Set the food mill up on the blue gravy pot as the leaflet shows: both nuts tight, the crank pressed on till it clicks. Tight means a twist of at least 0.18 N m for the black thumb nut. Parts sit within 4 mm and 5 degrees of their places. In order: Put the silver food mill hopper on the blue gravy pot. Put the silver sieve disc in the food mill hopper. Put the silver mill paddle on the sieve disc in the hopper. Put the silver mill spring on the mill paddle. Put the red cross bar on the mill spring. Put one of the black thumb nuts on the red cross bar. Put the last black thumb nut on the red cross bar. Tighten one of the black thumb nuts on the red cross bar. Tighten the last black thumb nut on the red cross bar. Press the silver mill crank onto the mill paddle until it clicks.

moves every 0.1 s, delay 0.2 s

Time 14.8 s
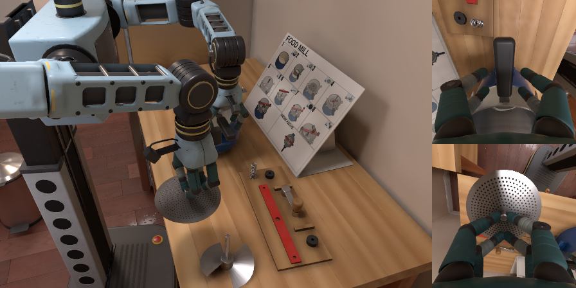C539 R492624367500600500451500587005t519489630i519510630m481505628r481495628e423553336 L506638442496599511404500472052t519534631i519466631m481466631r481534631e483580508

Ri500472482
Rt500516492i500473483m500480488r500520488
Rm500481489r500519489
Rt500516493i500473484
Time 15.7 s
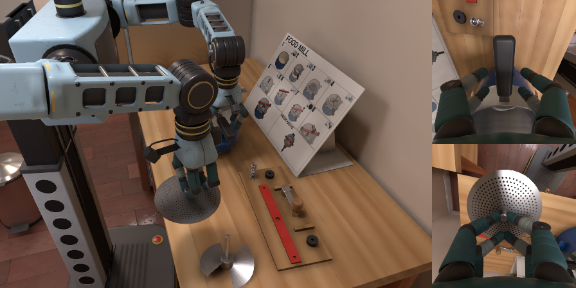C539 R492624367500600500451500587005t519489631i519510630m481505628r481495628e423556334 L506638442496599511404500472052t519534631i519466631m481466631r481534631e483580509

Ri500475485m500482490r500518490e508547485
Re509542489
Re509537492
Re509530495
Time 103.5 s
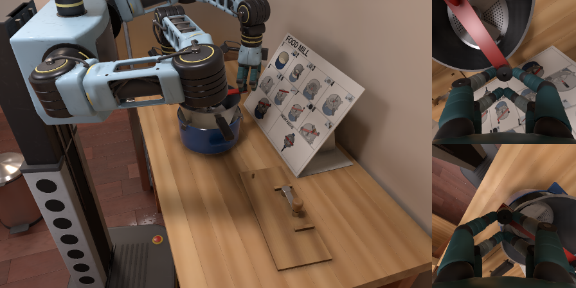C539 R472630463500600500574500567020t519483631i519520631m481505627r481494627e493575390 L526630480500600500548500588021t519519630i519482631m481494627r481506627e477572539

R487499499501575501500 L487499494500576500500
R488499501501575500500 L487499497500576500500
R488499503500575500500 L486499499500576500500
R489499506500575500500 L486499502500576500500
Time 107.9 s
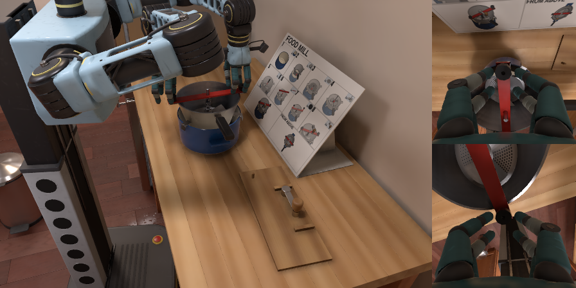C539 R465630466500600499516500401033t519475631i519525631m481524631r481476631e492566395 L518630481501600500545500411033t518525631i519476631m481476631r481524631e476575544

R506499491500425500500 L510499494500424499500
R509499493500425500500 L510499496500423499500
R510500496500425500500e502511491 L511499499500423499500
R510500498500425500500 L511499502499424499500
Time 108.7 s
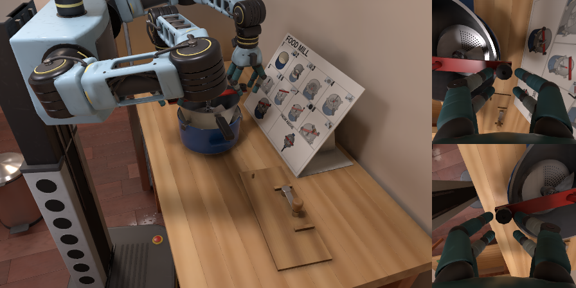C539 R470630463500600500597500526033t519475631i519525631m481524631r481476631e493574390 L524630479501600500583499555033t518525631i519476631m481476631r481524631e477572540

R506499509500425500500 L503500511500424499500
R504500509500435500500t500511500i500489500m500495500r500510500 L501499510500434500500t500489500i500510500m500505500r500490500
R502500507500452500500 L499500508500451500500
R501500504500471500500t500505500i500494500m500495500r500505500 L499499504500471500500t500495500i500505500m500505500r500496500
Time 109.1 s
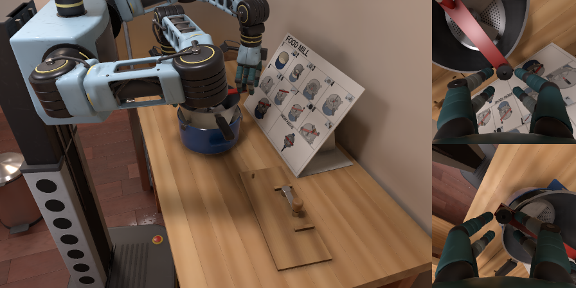C539 R473630465500600500546500589033t519476631i519525631m481524631r481476631e494577392 L526630482500600500514500599032t518524631i519476631m481476631r481524631e476570541

Rt500499499i500499499m500495500r500504500 Lt500502500i500500499m500505500r500496501
Rm500495500 Lm500505500r500498500
Rt500505499i500494498m500497499r500503499 Lt500496498i500505498m500503499r500498499
Rt500510498i500486496m500491497r500509497 Lt500490497i500513496m500509496r500491496
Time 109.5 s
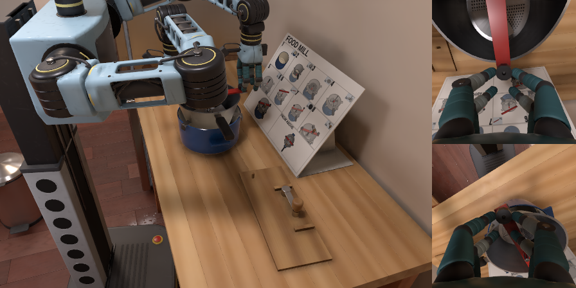C539 R474630466500600500514500599025t519479632i519520632m481518631r481484631e494578393 L526630484500600500480500598024t518520632i519480631m481482631r481516631e476570542

Rt500515495i500479492m500486493r500515493 Lt500485495i500519493m500515493r500485493
R498499499500504500500t500518492i500473488m500480490r500520489 Lt500482493i500525489m500520490r500480490
R497499496500524500500t500524489i500465482m500477487r500523486 Lt500474488i500536480m500526485r500474484
R496499492500547500500t500517493i500473488m500488494r500512494e499494491 L499499499500503500500t500472486i500540475m500526483r500475482
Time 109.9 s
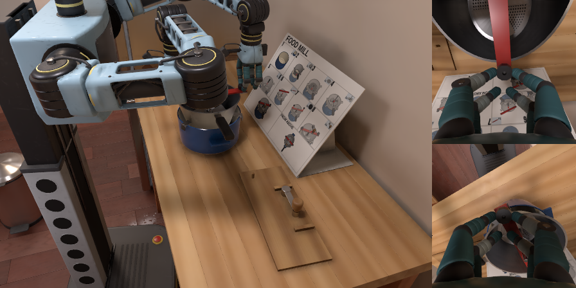C539 R474630466500600500514500599021t519481631i519519631m481508627r481494627e494578393 L526630484500600500480500598020t518518631i519482631m481492627r481506627e476570542

R493499490500564500500t500515494i500476489m500492496r500508496e498490490 L498499496500523500500r500475482
R492499489500573499500t500517493i500472487m500488494r500512494 L498499492500547500500i500540474
R490499491500575500500t500520491i500468483m500484491r500516490 L497499489500565500500i500540475
R489499493500577500500t500523489i500464480m500481488r500520487 L495499488500574500500
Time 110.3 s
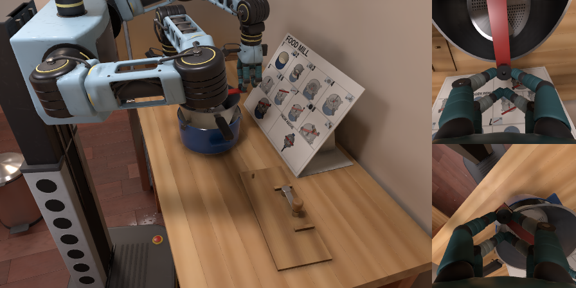C539 R473630464500600500559500581020t519482631i519519631m481506627r481495627e494576391 L526630483500600500492500600019t518517631i519482631m481494626r481504626e476570541

R488499495501577500500t500525488i500461477m500478486r500523485 L492499488500576500500
R487499498501577500500t500528486i500459474m500475483r500525482 L490499489500578500500
R487499501500577500500 L488499492500578500500e501504500
R488499503500577500500t500527486 L487499494500578500500e500501501
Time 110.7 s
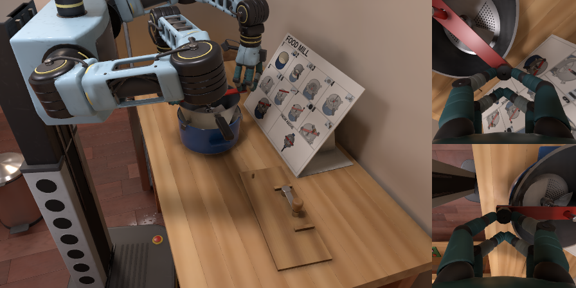C539 R469630462500600500600500509019t518482631i519518631m481506627r481496626e493573390 L525630480500600500566500575019t518518631i519483631m481494626r481504626e477572540

R489499506500577500500r500524483 L486499497500577500500e498502505
R490499508501577500500e496483511 L486499499500577500500
R492499510501577500500i500461475m500476484 L486499502500578500500
R495499511501577500500 L487499505500578500500
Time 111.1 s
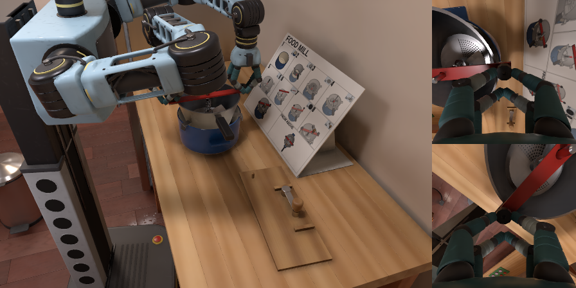C539 R466630463500600500573500431019t518482630i519518631m481506627r481496626e492569393 L522630478500600500600500499019t518518631i519483631m481494626r481504626e477573541

R497498511501577500500 L488499507500578500500
R500498511501577500500 L490499509500577500500
R502499511500577500500 L493499511500577500500i500539475m500524483r500476483
R505499511500577500500 L495499512500578500500
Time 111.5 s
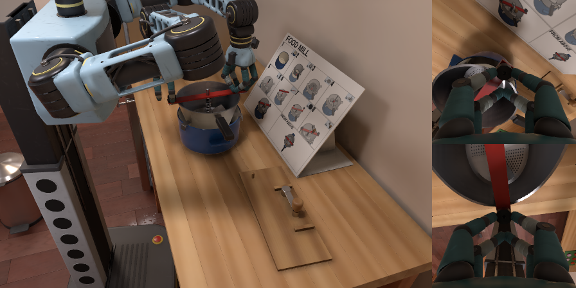C539 R464630467500600500496500400019t518483630i519518631m481506627r481496626e491563397 L518630480500600500564499423019t518518631i519483631m481494626r481504626e476575545

R507499509500577500500 L498499512500578500500
R509498507501577499500e492482505 L501499512500578499500
R510498505501577499500t501526487i499460474m500476483e492481502 L504499511500578499500
R511498503501576499500e491482501 L506499510500576499500
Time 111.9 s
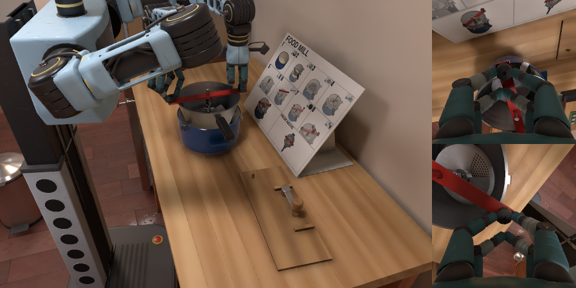C539 R466630470500600500422500437019t518483630i519518631m481506627r481496626e489559400 L517630484500600499484499401019t518517631i519483631m481494626r481504626e474577548

R510498500500569500500e493485498 L507499507501569500500
R509498498500560500500e493487498 L507499505501560500500
R507498497500550500500 L506499503500551500500
R505499496500543500500 L506499502500544499500
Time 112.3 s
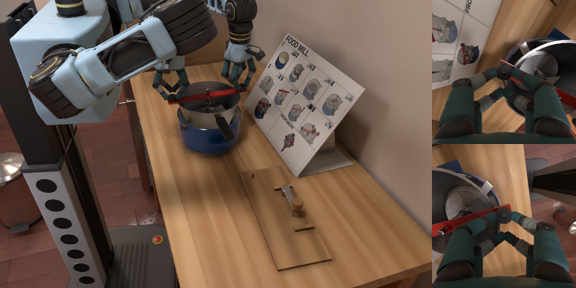C539 R470630472500600500401500514019t519483630i519518631m481506627r481496626e487554400 L519630487500600500417500444019t518518631i519483631m481494626r481504626e474579549

R504499496500537499500 L505499501500538499500
R503498496500532500500 L504499500500532499500e501498498
R502498496500526500500 L503499499500526500500
R501498497500520500500 L502499499500520500500
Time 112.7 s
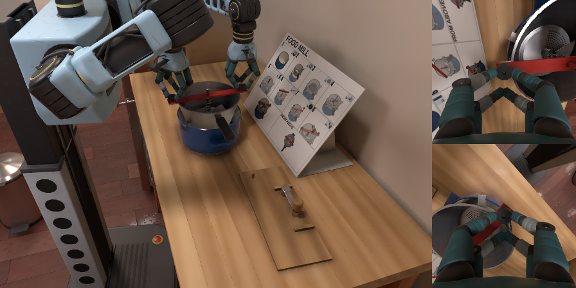C539 R472630471500600500419500558019t519483630i519518631m481506627r481496626e485550399 L521630488500600500401500490019t519518631i519483631m481494626r481504626e474579548

R500499498500513500500 L501499499500513500500
R500499498
hold
hold
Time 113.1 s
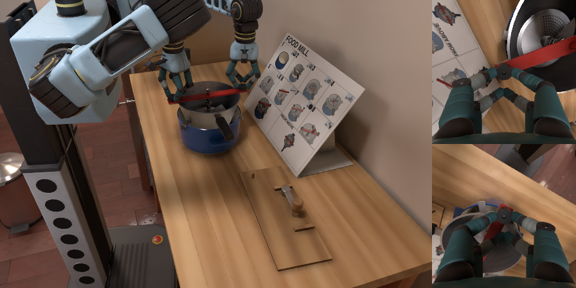C539 R473630470500600500433500574019t519483630i519518631m481506627r481496626e484549399 L522630488500600500401500511019t519518631i519483631m481494626r481504626e474579548

hold
R500498497500506500500
R501498495500512499500
R501498494500515499500
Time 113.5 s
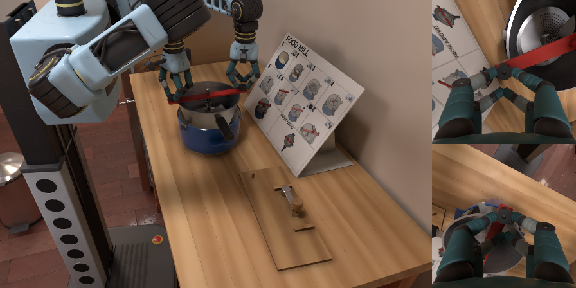C539 R473630470500600500435500576019t519483630i519518631m481506627r481496626e484549399 L522630488500600500401500511019t519518631i519483631m481494626r481504626e474579548

R501498495500516500500
hold
hold
hold
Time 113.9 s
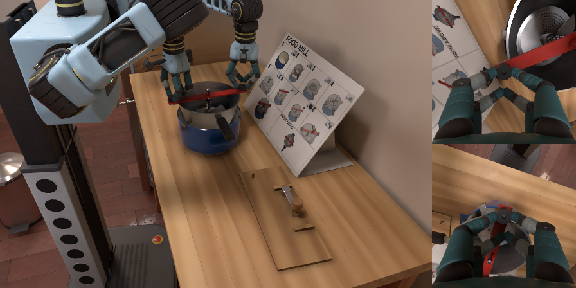C539 R473630469500600501447500585019t518483630i519518631m481506627r481496626e483548398 L522630488500600500401500511019t519517631i519482631m481494626r481504626e474579548

hold
hold
R499498499500496500500 L498499500500496500500
R499498500500491500500 L497499500500491500500
R499499500499489500500 L497499500500489500500
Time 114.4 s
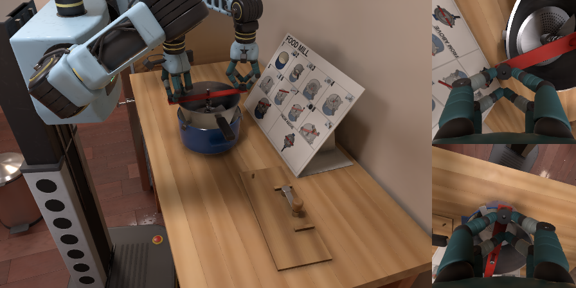C539 R473630469500600501448500585019t518483630i519518631m481506627r481496626e483548398 L522630488500600500401500510019t519517631i519482631m481494626r481504626e474579548

R498499501499490500500 L497499500500490500500
R498499501500492500500i499459473 L497499499500493500500
Rt500520491i499467482m500481488r500519488 Lt500480491i501532483m500519488r500481488
R498498500500497500500t500507498i500488496m500493497r500507497 L498498499500498500500t500493498i500512496m500507497r500493497
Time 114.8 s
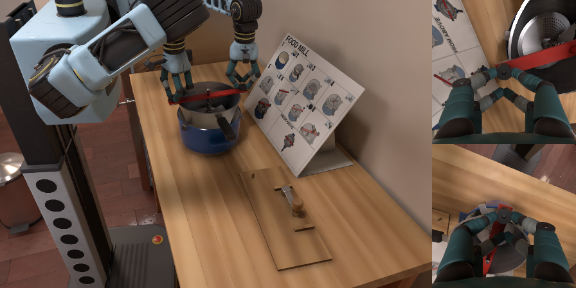C539 R473630469500600500438500579019t519483630i519518631m481506627r481496626e484549398 L522630488500600500400500499019t518517631i519483631m481494626r481504626e474579548

Rt500499500i500501500m500501500r500499500 Lt500501500i500499500m500499500r500501500
Rt500497500i500503500m500503500r500497500 Lt500503500i500497500m500497500r500503500
Rt500496500i500505500m500505500r500495500 Lt500505500i500496500m500495500r500505500
R499499499t499492500i500507499m500512502r500486502 Lt500508500i500493500m500488502r500514502
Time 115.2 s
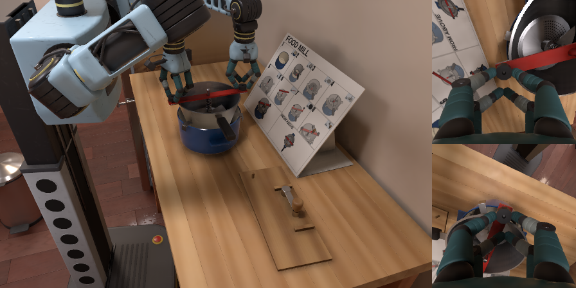C539 R473630469500600500436500577024t519480631i519520632m481508627r481494627e484549398 L522630488500600500400500497024t518520631i519480631m481492627r481506627e474578548

Ri500505499m500514503r500485503 Lt500505500m500486503r500515503
Rt500497500m500512503r500486503 Li500497500m500488503r500513503
Rt500501500m500508502r500491502 Lm500492502r500509502
hold
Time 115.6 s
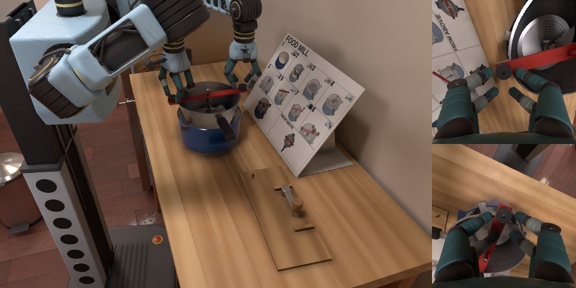C539 R473629469500600500436500577036t518473631i519526631m481521630r481480630e484549398 L522630488500600500400500497036t518526631i519474631m481480630r481520630e474578548

Rm500503501r500497501 Lm500497501r500503501
hold
hold
R496500502500478499500
R493501504500456499500
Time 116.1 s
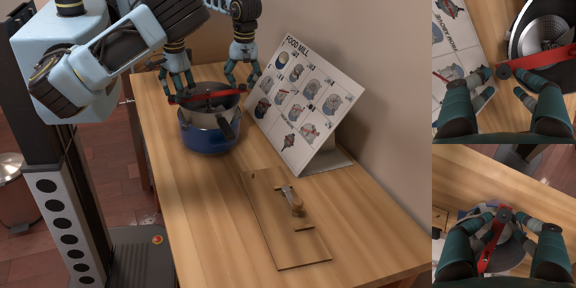C539 R473629469500600500436500577035t519475631i519526631m481525631r481475631e484549398 L522630488500600500400500497036t518526631i519474631m481475631r481525631e474578548

R490501505500439500500
R489501505500435500500t500505500i500495500m500494500r500506500 Lt500494500i500506500m500506500r500494500
R491500503500447500500t500511500i500489500m500489500r500511500 L499500500500499500500t500488500i500512500m500511500r500489500
R493500501500464500500i500489500 L499500499500498500500t500498500i500503500m500502500r500498500
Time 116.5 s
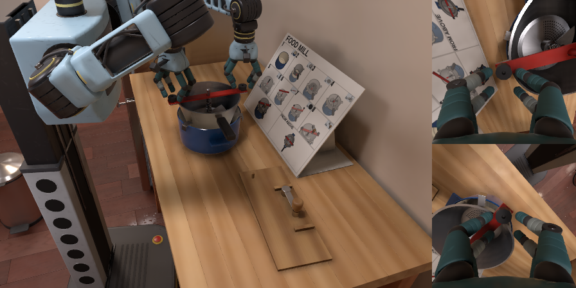C539 R471630471500600500406500533033t519476631i519525631m481525631r481476631e486553399 L522630488500600500400500497034t518525631i519475631m481476631r481524631e474578548

R496500500500481500500t500502499i500496499m500495498r500505498 Lt500495498i500509497m500509497r500491497
Rt500506497i500491496m500492496r500508496 Lt500491496i500515494m500514494r500486494
Rt500511495i500483493m500486493r500513493 Lt500487495i500520492m500519492r500481492
Ri500483493m500487494r500513494 Lm500514495r500486495
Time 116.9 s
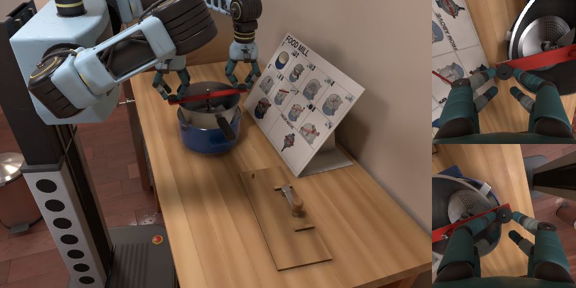C539 R470630471500600500400500502023t519481631i519520631m481515630r481486630e487555400 L522630488500600499400500495021t518519630i519481631m481486629r481514629e474579548

Rt500509498i500487496m500495499r500505499 Lt500488496i500519492
Rt500505499i500492498m500504502r500496502 Li500519493
R499499498500502500500t500509497i500487496m500499500r500501500
R500498498500505500500t500512496i500482493m500493497r500507497
R501498498500513500500t500513495i500481492m500492496
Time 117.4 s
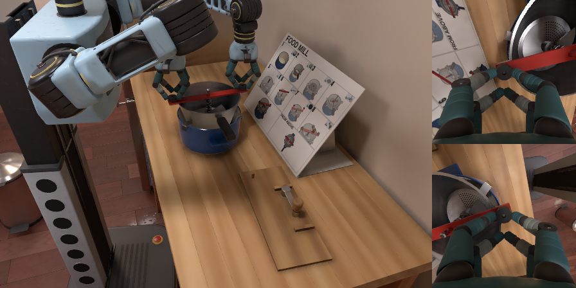C539 R470630471500600500400500502022t519481631i519519631m481508627r481492627e487555400 L522630488500600500400500495020t518518630i519482631m481494627r481506627e474579548

R503498498500523500500i500480493m500492497r500508497
R504498498500530500500
R504498498500531499500t500516494i500477490m500489495r500511495
R503499498500528499500t500519493i500473487m500485492r500515492
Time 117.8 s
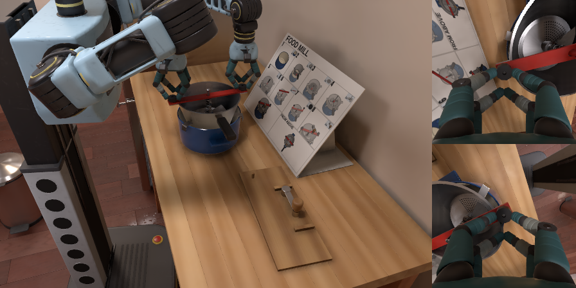C539 R471630471500600500402500521020t518482630i519518631m481506627r481494627e487554399 L522630488500600499400500495020t518519630i519482631m481494627r481506627e474579548

R502499497500523500500t500521491i500469484m500482489r500518489
R501499498500517500500t501523489i500465480m500479486r500521486
Rt501525487i500462477m500476483r500524483
Rt501526487i500461475m500474482r500525482
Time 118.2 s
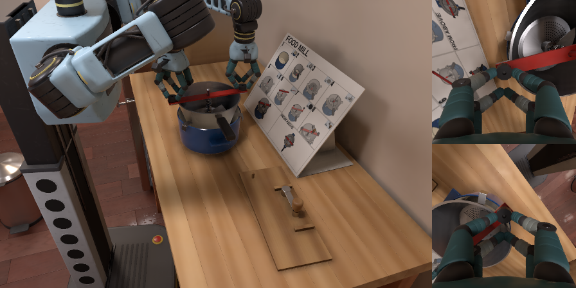C539 R472630470500600500412500547019t517483630i519518631m481505627r481495627e486552399 L522630488500600500400500495020t518518630i519482631m481494627r481506627e474579548

Rm500475482
L498499500
hold
R499499499500500500500
R498499500500496500500
R498499500500491500500
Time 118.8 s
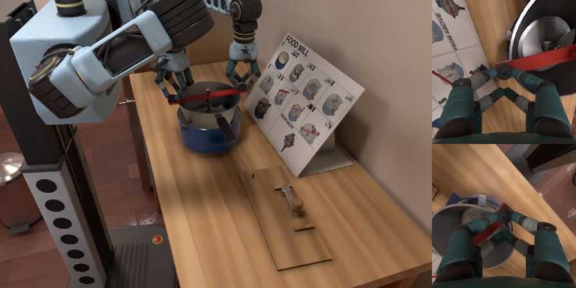C539 R472630470500600500413500550019t517483630i519518631m481505627r481495626e486552399 L522630488500600499400500495020t518518630i519482631m481494627r481506627e474579548

R497499500500489500500
R497499500500490500500
R498499500500493499500
R498499500500495499500t501520491i499468483m500480487r500520487 Lt500491498i500515495m500505498r500495498
